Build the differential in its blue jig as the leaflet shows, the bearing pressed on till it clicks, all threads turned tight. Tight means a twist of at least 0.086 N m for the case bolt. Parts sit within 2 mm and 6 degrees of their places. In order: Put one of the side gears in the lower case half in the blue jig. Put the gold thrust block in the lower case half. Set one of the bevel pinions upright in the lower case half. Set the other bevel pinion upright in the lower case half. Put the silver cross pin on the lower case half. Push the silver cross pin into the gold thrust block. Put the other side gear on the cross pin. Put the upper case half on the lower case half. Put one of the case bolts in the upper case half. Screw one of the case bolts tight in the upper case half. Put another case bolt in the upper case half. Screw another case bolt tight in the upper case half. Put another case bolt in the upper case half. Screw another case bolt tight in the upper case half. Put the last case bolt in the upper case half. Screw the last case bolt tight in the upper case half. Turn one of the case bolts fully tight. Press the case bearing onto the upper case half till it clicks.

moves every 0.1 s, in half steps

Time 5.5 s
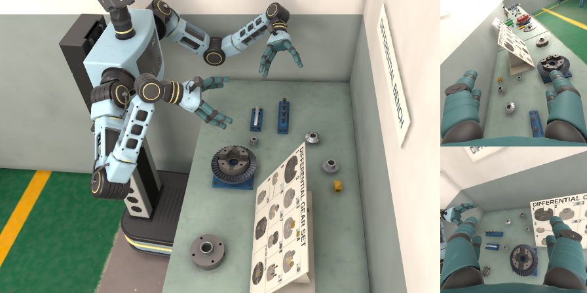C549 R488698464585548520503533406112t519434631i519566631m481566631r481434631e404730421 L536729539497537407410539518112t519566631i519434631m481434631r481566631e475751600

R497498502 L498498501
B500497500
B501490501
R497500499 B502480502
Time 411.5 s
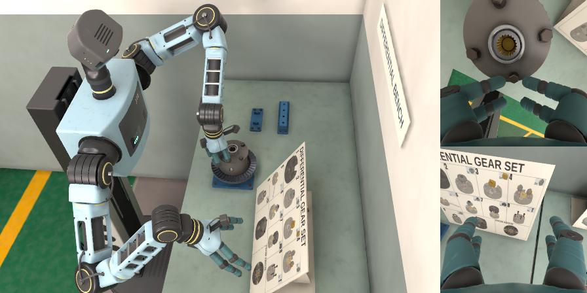C549 R493740374571570509513500401112t518434631i519565631m481565632r481434631e399754363 L477775474500600500544500410020t519518609i519482609m481482609r481518609e478682541

Lt500495500i500505500r500495500
Lt500495500i500505500m500505500r500495500
Lt500496500i500500501m500505500r500495500
L498504502500500500500t500501500m500505500r500495500
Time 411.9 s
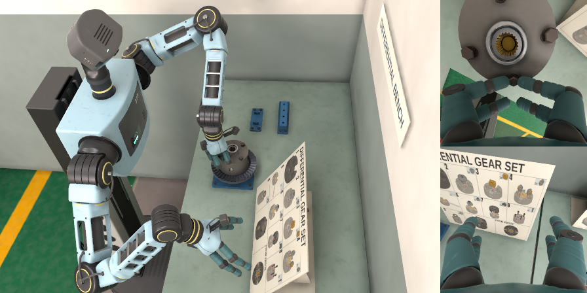C549 R493740374571570509513500401112t518434631i519565631m481565632r481434631e399754363 L476777474500600499546499411009t519512609i519487609m481488609r481511609e478682540

Lm500505500r500495500
Lm500505500r500495500
Lt500501501i500499501m500505500r500495500
Lt500495497i500507496m500507494r500493494
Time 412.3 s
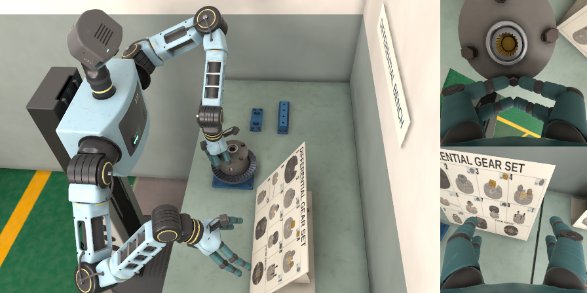C549 R493740374571570509513500401112t518434631i519565631m481565632r481434631e399754363 L476777474500600500546499411010t519513608i519487608m481493610r481506610e478682540

Lt500490493i500515489m500513487r500487487
Lt500486489i500520483m500518480r500482480
Lt500488490m500516482r500483482
Lt500488491m500517484
Lm500516484r500484484
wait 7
L497500504500516500500
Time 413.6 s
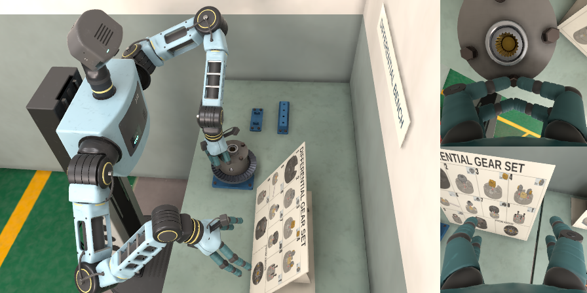C549 R493740374571570509513500401112t518434631i519565631m481565632r481434631e399754363 L476777474500600500546500411006t519511607i519489607m481495606r481505607e478682540

L497500506500530500500
L495500509500544500500
L495500511500548500500
L495500511500550500500
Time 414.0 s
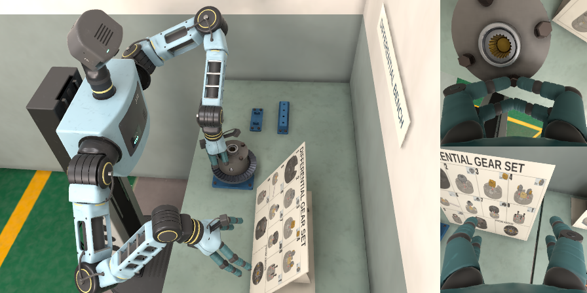C549 R494740374571570509513500401112t518434631i519565631m481565632r481434631e399754363 L476777475500600500528500404006t519511607i519489607m481495606r481505607e478683541

L497500510500552500500
L497500510500552500500e499500508
L497500510500552500500e499500508
L502500512500552500500e499500508
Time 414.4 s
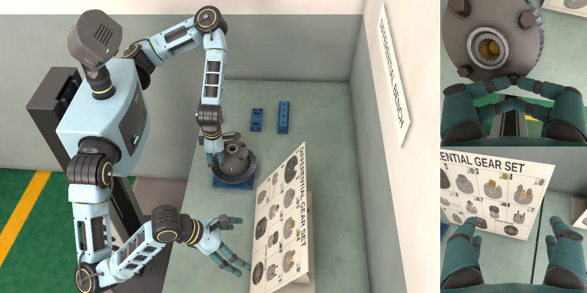C549 R493740374571570509513500401112t518434631i519565631m481565632r481434631e399754363 L475777476500600500501500400006t519511607i519489607m481495606r481505607e478683542

L506500511498550500500
L505500507498536500500
hold
L506500503500508500500
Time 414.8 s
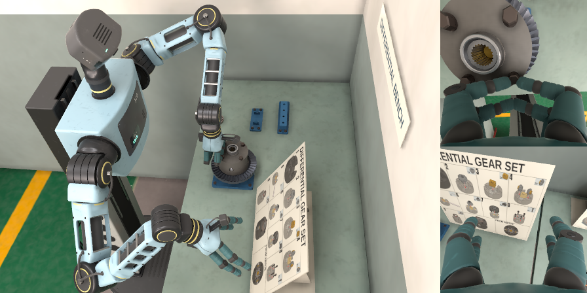C549 R493740374571570509513500401112t518434631i519565631m481565632r481434631e399753363 L475777478500600499479500402006t519511607i519489607m481495606r481505607e478684544

L506500501
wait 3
L506498501t500493496i500510493m500509493r500491493
L506496501t500499500i500499500m500501500r500501500
L506494501t500502500i500498500m500498500r500502500
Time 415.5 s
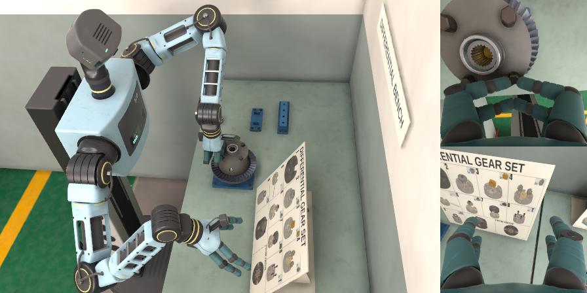C549 R493740374571570509513500401112t518434631i519565631m481565632r481434631e399753363 L475777478500600500478500402006t519511607i519489607m481495607r481505607e478684544

Lt500504500i500496500m500496500r500504500
Lt500507500i500494500m500489500r500510500
Lt500508501i500493501m500490501r500510501
Li500496501m500491501
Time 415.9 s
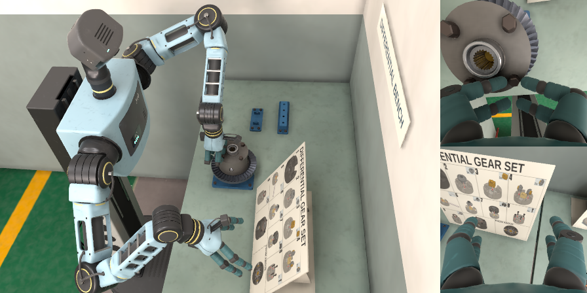C549 R494740374571570509513500401112t518434631i519565631m481565632r481434631e399753363 L476777477500600500478500402019t519518608i519482608m481487608r481513608e478683544

Lt500501501i500499501m500495501r500505501
Lt500498501
hold
hold
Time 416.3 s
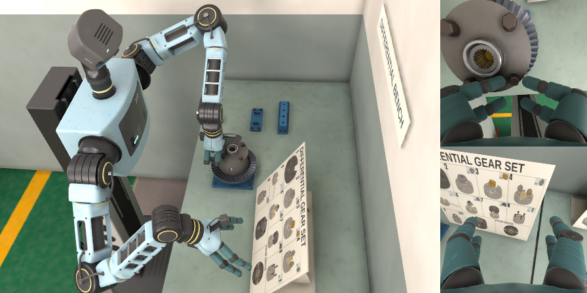C549 R494740374571570509513500401112t518434631i519565631m481565632r481434631e399753363 L476776477500600500478500402021t519519609i519481609m481482609r481518609e478683544

hold
L498484502
L504470499500502500500
L536466495500506500500
L571470488500510500500
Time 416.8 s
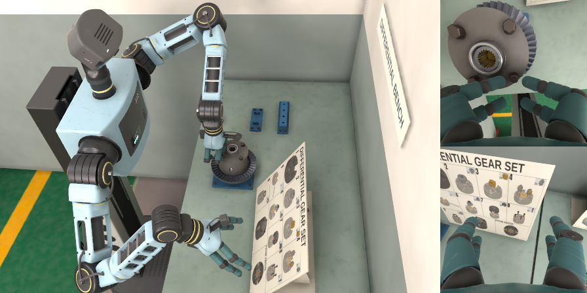C549 R493740374571570509513500401112t518434631i519565631m481565632r481434631e399753363 L477773477500600500477500403021t519518609i519481609m481482609r481518609e477682545

L603482484500512500500
L618492480500514500500
L609510483500512500500
L589526486500510498500
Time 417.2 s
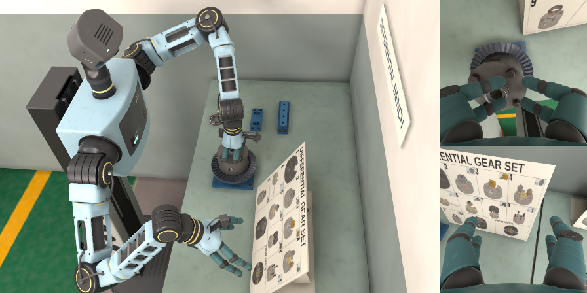C549 R494740374571570509513500401112t518434631i519565631m481565632r481434631e399753363 L494771474499600500471500404021t519518609i519481609m481482609r481518609e479686543

L556534493
L528534498t500495499i500505500m500504500r500495500e508518483
L508524501t500495499
L500514502t500495500m500504500
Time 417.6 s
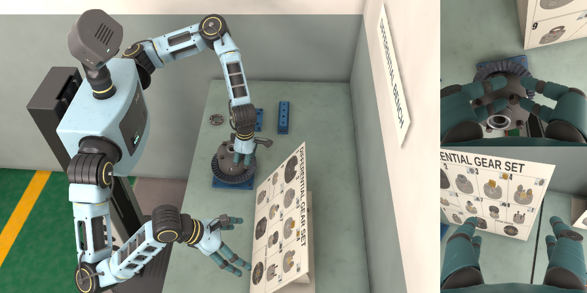C549 R494740374571570509513500401112t518434631i519565631m481565632r481434631e399753363 L501776473500600500468500405015t519515609i519484609m481484609r481515609e481690539

Lt500495500i500505500m500504500r500495500
Lt500495501i500505501m500504501r500501501
Lt500495500i500505500m500502501r500501501
Lt500495500i500505500m500499501
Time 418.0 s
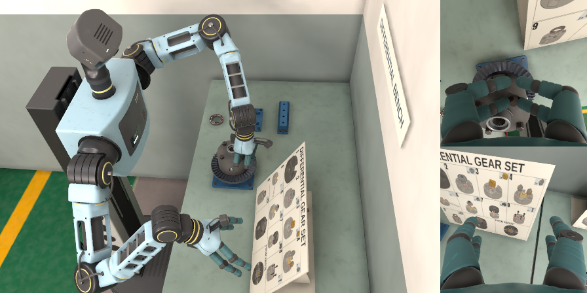C549 R493740374571570509513500401112t518434631i519565631m481565632r481434631e399753363 L501777473500600500468500405004t519509609i519489609m481487608r481514608e481690539

Lt500495500i500505500
Lt500496500i500505500
Lt500499498i500502498m500503499r500498499
Lt500499497i500503496m500505498r500496498
Lt500500499i500501498m500502500r500498500
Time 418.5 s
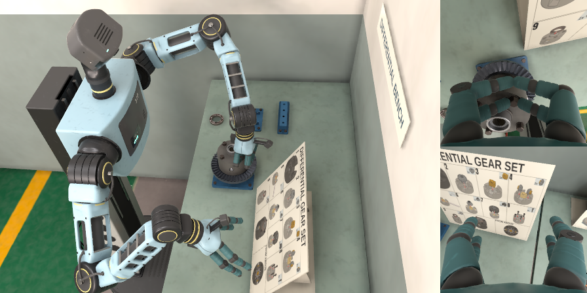C549 R493740374571570509513500401112t518434631i519565631m481565632r481434631e399753363 L502777473500600500468500405000t519507608i519493608m481488608r481513608e481690539

Lm500502500
Lr500499500
Lt500500499
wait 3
Lt500498498i500503497m500504498r500496498
Lt500492495i500511491m500512492r500488492
Lt500490492i500514487m500516488r500484488
Lt500494495i500509492m500511492r500489492
L498502500500508500500t500498498i500504496m500506496r500494496
L498502498500522500500t500502501i500499500m500502500r500499500
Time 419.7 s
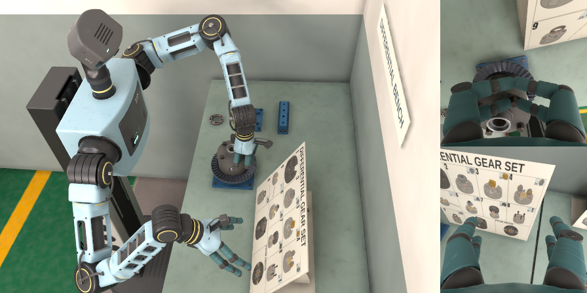C549 R493740374571570509513500401112t518434631i519565631m481565632r481434631e399753363 L501777473500600500466500406000t519505607i519494607m481489607r481512607e481690539

L496502497500536500500t500503502i500497501m500500501r500500501
L495502495498546500500t500503501m500501500
L495502495498550500500t500501500r500499500
L495502495500552498500t500496496i500506495m500508495r500492495
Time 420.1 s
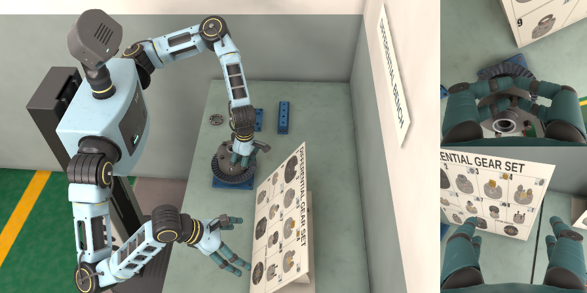C549 R493740374571570509513500401112t518434631i519565631m481565632r481434631e399753363 L501777472500600500445500416000t519508608i519492608m481488608r481514608e481691539

L493504495500552498500t500490492i500514488m500516488r500484488
L491504495500552498500t500488489i500518483m500520482r500480482
L492502497500546500500t500492494i500512489m500517486r500483487
Lt500496497i500507494m500513491r500487491
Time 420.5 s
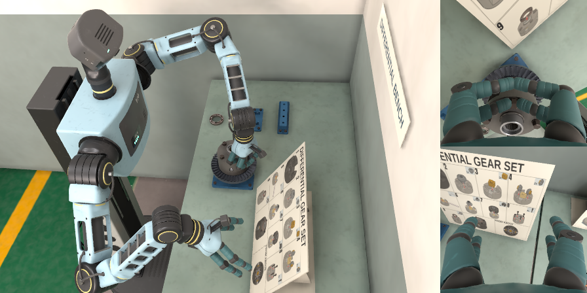C549 R494740373571570509513500401112t518434631i519565631m481565632r481434631e399753363 L501777470500600500425500433000t519505605i519495605m481490607r481512607e482692539

Lt500499499i500503497m500508495r500492495
Lt500502501i500498500m500503498r500497498
Lt500504502i500495502m500500501r500500501
Lt500504502i500495502
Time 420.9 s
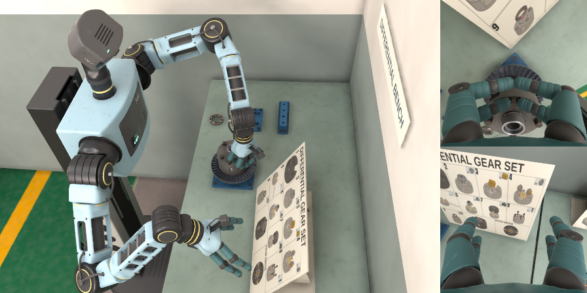C549 R494740373571570509513500401112t518434631i519565631m481565632r481434631e399753363 L501777470500600500423500436000t519508607i519492606m481488608r481513608e482692539

Lt500501500i500499500m500504498r500496498
Lt500494495i500509492m500512491r500488491
Lt500488490i500517485m500518484r500481484
Lt500488491i500516485m500519483r500480483
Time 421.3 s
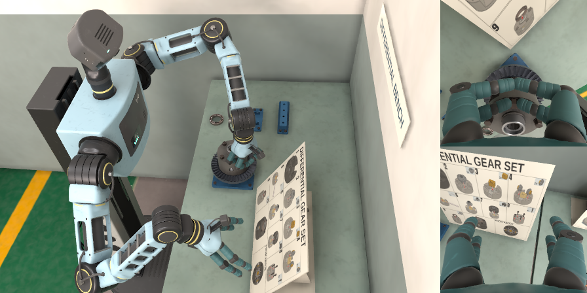C549 R494740373571570509513500401112t518434631i519565631m481565632r481434631e399753363 L501777470500600500423500436000t519505604i519496603m481490607r481512607e482692539

Lt500493495i500510492m500516487r500484487
Lt500497498i500505496m500512491r500488491
Lt500500501i500501500m500508495r500492495
Lt500502500i500499500m500506496r500493496
L495498507t500507502i500493503m500501499r500498499
L495496507t500514503i500485504m500495501r500504501
Lt500515504i500483505m500493502r500506502
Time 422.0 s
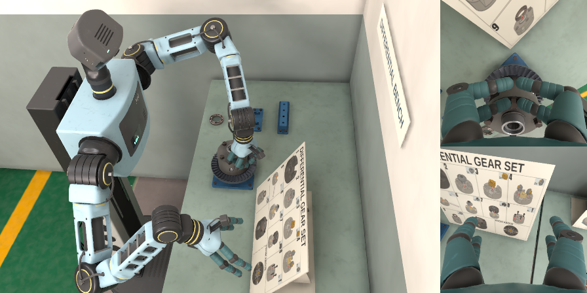C549 R494740373571570509513500401112t518434631i519565631m481565632r481434631e399753363 L500777470500600500423500436006t519512607i519490606m481488608r481514608e482692539

Lt500510502i500488503m500493501r500506501
Lt500504500i500495501m500494501r500505501
Lt500499500m500497501r500503501
Li500501500r500501500
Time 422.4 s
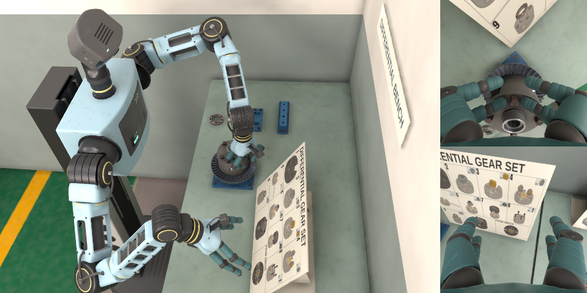C549 R493740374571570509513500401112t518434631i519565631m481565632r481434631e399753363 L500777471500600500423500436027t519522609i519479609m481481609r481519609e481692539

hold
Lt500499500
Lt500499500i500501500r500499500
Li500501500
Lt500499500
Li500501500
Lt500499500m500500501
L498494502
L498482502
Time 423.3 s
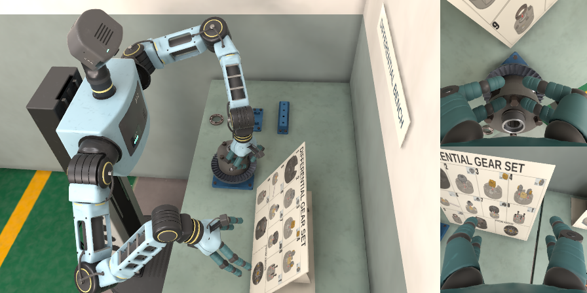C549 R494740374571570509513500401112t518434631i519565631m481565632r481434631e399753363 L500776471500600500423500437022t519519609i519481609m481481609r481518609e481692539

L498466502i500501500
L498448502
L496442503m500500499e491470507
L498448502
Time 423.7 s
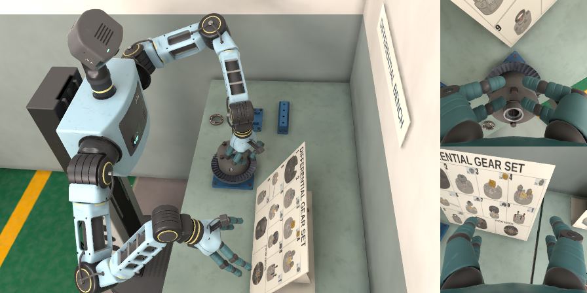C549 R494740374571570509513500401112t518434631i519565631m481565632r481434631e399753363 L500770471500600500423500437021t519519609i519481609m481481610r481518609e481689540

L498464502
L498480500
hold
L498496502
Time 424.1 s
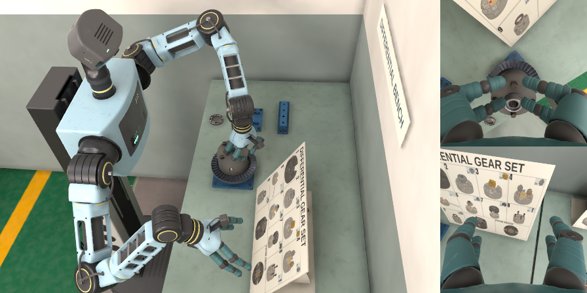C549 R494740374571570509513500401112t518434631i519565631m481565632r481434631e399753363 L500765470500600500423500437021t519519609i519482609m481481609r481518609e480686541

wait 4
Li500500501r500500501
Lt500504506i500495506m500496506r500505506
Lt500517517i500482518m500482518r500518518
Lt500533521i500465522m500465522r500535522
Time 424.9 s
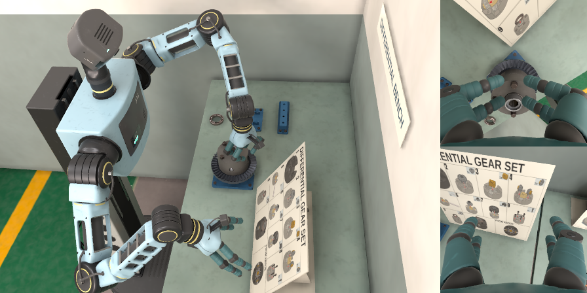C549 R494740374571570509513500401112t518434631i519565631m481565632r481434631e399753363 L500765471500600500423500437031t519524616i519477615m481477615r481523615e480686541

Lt500539516i500458517m500458517r500542517
Lt500531506i500470508m500470508r500530508
Li500481500m500481500r500519500
Lt500507499i500492499
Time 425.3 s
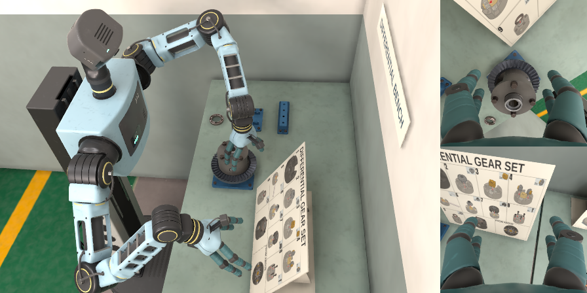C549 R494740374571570509513500401112t518434631i519565631m481565632r481434631e399753363 L500765471500600500423500437110t519564631i519438632m481438632r481562632e480686541

Lm500496499r500504499
Lt500496500i500504500m500504500r500496500
L501494510t500487500i500512500m500512500r500488500
L505486522m500512500
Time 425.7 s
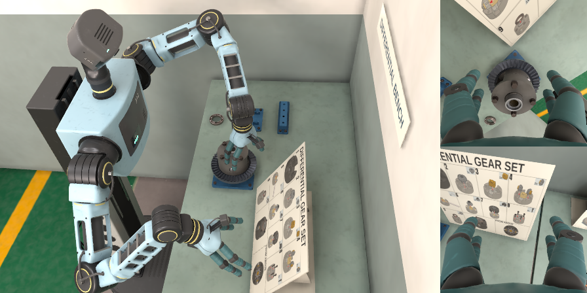C549 R494740374571570509513500401112t518434631i519565631m481565632r481434631e399753363 L500765471500600500423500437100t519558631i519441632m481441632r481559632e480686541

L510476545t500489500i500511500m500511500r500489500
L514468573t500489500i500510500m500511500r500489500
L506470608t500495500i500510500m500510500r500490500
L495478640500498500500t500495500i500504500m500504500r500496500e450494622
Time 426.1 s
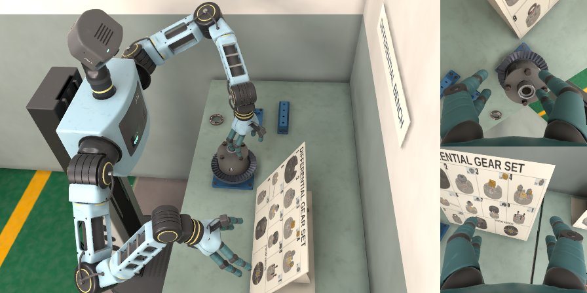C549 R494740374571570509513500401112t518434631i519565631m481565632r481434631e399753363 L502761483501600499423500437078t519547631i519453632m481453631r481547632e477685550

L479490658t500497500i500503500m500504500r500496500e433502636
L466504666i500503500m500504500r500497500e420516640
L456518665500498502500t500487500i500519499m500520499r500480499e407530635
L447530662t500497500i500504500m500504500r500496500e395560633
